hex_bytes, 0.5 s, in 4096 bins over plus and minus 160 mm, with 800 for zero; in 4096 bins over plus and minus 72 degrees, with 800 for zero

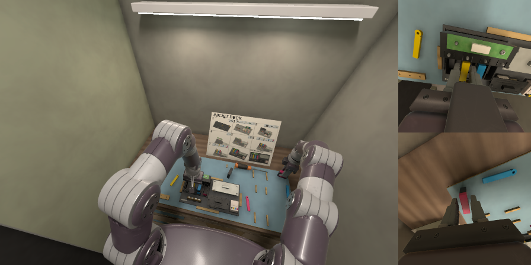R 502 776 447, 0 100 0, -43 -1 -90, 30. L -30 768 368, -1 100 0, 97 1 -24, 25. Base. Camera 835, 0 70 71, 100 0 0

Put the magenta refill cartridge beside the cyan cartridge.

8027FE824800800800FFF800800800800800800BC7800800800
